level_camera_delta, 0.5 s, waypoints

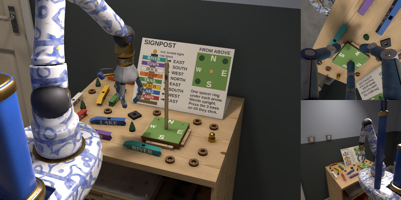R -97 719 1217, 0 100 -1, 26 1 97, 42, tips 0 -31 146, 24 14 146, -24 14 146. Base. Camera 1666, -1 51 86, 100 2 0

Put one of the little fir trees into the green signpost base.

R511610578501527500501t500501500i502500500m498500500 B500500500
